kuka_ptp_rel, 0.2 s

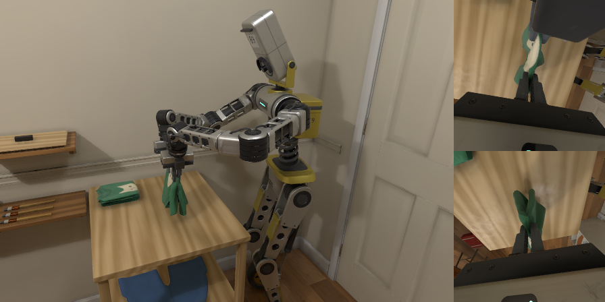R joints 64 -14 -43 53 45 -102 125, 507 92 973, -4 20 -98, -97 -22 0, 8. L joints 83 47 -88 94 93 -74 -31, 488 170 972, 6 -27 -96, -98 -22 0, 6. Torso joints 458. Base. Camera 501 1220 1488, -18 -91 -36, -98 18 2

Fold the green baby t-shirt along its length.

R: PTP_REL {A1 -0.08, A2 0.21, A3 0.06, A4 0.19, A5 0.02, A6 -0.08, A7 -0.09}
R: GRIP(8.2)
L: PTP_REL {A1 0.00, A2 -0.26, A3 0.00, A4 -0.13, A5 -0.05, A6 0.00, A7 0.14}
L: GRIP(4.1)
SET_base({forward 0.0, left 0.0, turn_left 0.08})
